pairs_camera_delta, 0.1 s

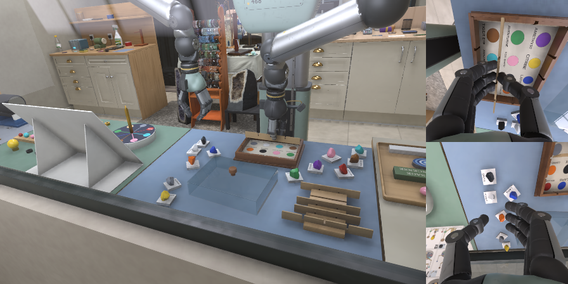R -62 -101 977, 8 89 45, 91 12 -40, 30, tips 0 -24 145, 23 23 147, 0 23 147, -23 23 147. L 222 -26 994, 11 82 56, -41 55 -73, 0, tips 0 9 144, 23 -7 146, 0 -7 146, -23 -7 146. Base. Camera 1310, -9 -89 -45

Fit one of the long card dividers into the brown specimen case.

R: position x=+0 y=+0 z=+0 rotation rx=+0.0 ry=+0.0 rz=+0.1 grip=+1 thumb thumb_x=+0 thumb_y=+0 thumb_z=+0 index index_x=+0 index_y=+0 index_z=+0 middle middle_x=+0 middle_y=+0 middle_z=+0 ring ring_x=+0 ring_y=+0 ring_z=+0 | L: position x=-1 y=+5 z=+1 rotation rx=+0.9 ry=-0.2 rz=+1.4 thumb thumb_x=+0 thumb_y=-11 thumb_z=-5 index index_x=+0 index_y=+8 index_z=-4 middle middle_x=+0 middle_y=+8 middle_z=-4 ring ring_x=+0 ring_y=+8 ring_z=-4 | base forward=+0 left=+0 turn_left=+0.0
